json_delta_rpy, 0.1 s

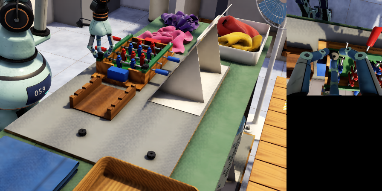R 199 207 105, 0 1 -100, 36 93 1, 31, tips 0 -24 147, 21 12 147, -20 12 147. Base. Camera 885 -962 726, -32 79 -52, 91 41 6

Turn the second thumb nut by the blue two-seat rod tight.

{"arm": {"rotation": {"roll": 0.2, "pitch": 0.0, "yaw": 12.6}}}
